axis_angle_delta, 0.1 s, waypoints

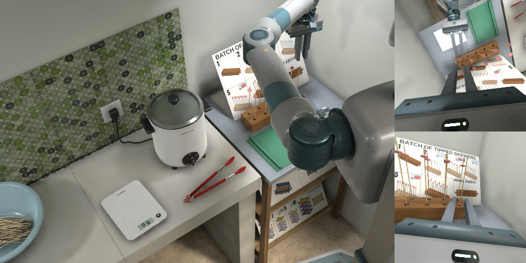R 682 -63 79, 100 1 -6, 1 -100 0, 26. L 708 -62 285, -1 1 -100, -1 100 1, 20. Base. Camera -636 684 1518, 66 -15 -74, -30 -95 -8

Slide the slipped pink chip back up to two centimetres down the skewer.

right position: 0.9 -0.1 -0.7; rotation: 0.25 -0.97 0.05 0.4
left position: 1.5 -0.3 -3.5; rotation: -0.22 -0.75 -0.62 1.0
base: 0.0 0.0 0.0
